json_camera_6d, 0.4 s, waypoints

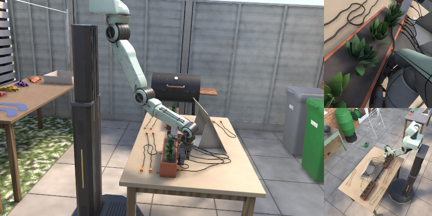R 109 333 1566, -12 99 7, 5 -7 100, 0, tips 21 42 129, 25 68 131, 8 54 77, -14 52 68. Base. Camera 803, 5 -95 -30
{"arm": {"position": [0.109, 0.333, 1.566], "rotation": [-0.991, -0.127, 0.041, 0.050, -0.068, 0.996], "gripper": 0.000, "thumb": [0.021, 0.042, 0.129], "index": [0.025, 0.068, 0.131], "middle": [0.008, 0.054, 0.077], "ring": [-0.014, 0.052, 0.068]}, "base": [0.000, 0.000, 0.000]}

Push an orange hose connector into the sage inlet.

{"arm": {"position": [0.111, 0.333, 1.566], "rotation": [-0.991, -0.128, 0.039, 0.048, -0.070, 0.996], "gripper": 0.008, "thumb": [0.022, 0.037, 0.129], "index": [0.024, 0.076, 0.131], "middle": [0.007, 0.052, 0.089], "ring": [-0.013, 0.049, 0.079]}, "base": [0.000, 0.000, 0.000]}
